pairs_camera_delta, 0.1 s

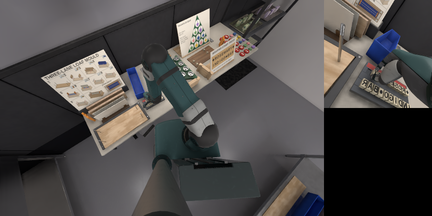R -133 -63 948, -12 43 90, -47 -82 32, 3, tips 16 34 124, 16 60 125, 6 45 62. Base. Head -3 68. Camera 893, 0 -37 -93

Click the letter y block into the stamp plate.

position x=+0 y=+3 z=+8 rotation rx=-0.1 ry=+0.1 rz=+0.0 grip=-3 thumb thumb_x=+4 thumb_y=+31 thumb_z=-14 index index_x=+6 index_y=-29 index_z=-15 middle middle_x=+0 middle_y=-1 middle_z=+1
